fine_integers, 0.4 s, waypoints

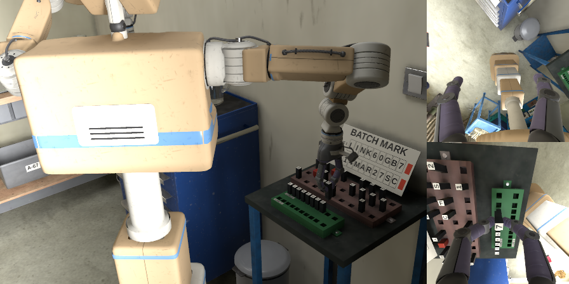R 128 -519 124, -2 2 -100, -64 77 3, 8, tips 0 -11 145, 0 13 146. L 397 99 389, 0 0 -100, 0 -100 0, 126, tips 0 75 146, 0 -74 147. Base. Camera -1059 -342 859, 89 11 -44, 9 -99 -8
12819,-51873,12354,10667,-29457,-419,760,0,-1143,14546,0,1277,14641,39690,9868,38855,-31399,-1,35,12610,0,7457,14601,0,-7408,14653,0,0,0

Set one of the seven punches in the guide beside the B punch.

12141,-51745,8880,10676,-29439,-426,0,0,794,13493,0,-1834,12852,39818,9825,38784,-31402,6,53,12610,0,7457,14601,0,-7408,14653,-10,-6,-5
